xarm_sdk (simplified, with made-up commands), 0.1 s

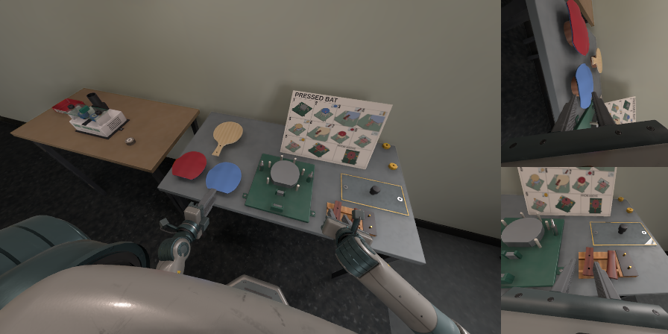R 484 -213 908, 74 -7 -67, -14 -99 -5, 43. L 433 277 897, 94 0 -34, 34 0 94, 36. Base. Camera 124 20 1565, 59 18 -79, 29 -96 0
right.set_servo_cartesian([484.0, -213.1, 908.5, -175.5, -47.5, -11.5])
right.set_gripper_position(283)
left.set_servo_cartesian([432.6, 277.2, 897.0, 110.1, 0.1, 90.2])
left.set_gripper_position(240)
base.move(0.0, 0.0, 0.0)

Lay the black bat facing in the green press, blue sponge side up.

right.set_servo_cartesian([482.2, -226.3, 906.2, -180.0, -47.0, -8.0])
left.set_servo_cartesian([432.5, 277.6, 896.9, 110.1, 0.1, 90.2])
base.move(-0.1, 0.1, 0.0)
